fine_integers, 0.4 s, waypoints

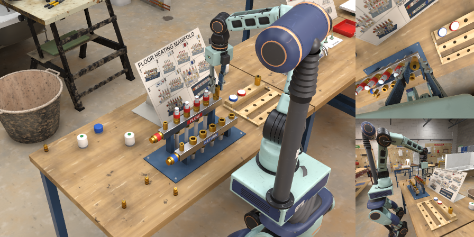R 441 -133 198, 0 1 -100, -19 -98 -1, 28. Base. Camera -569 1048 1253, 57 -54 -62, -69 -72 0
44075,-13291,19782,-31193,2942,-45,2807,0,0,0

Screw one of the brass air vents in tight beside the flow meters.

44153,-13351,19669,-26391,16844,36,0,2,-1,-1
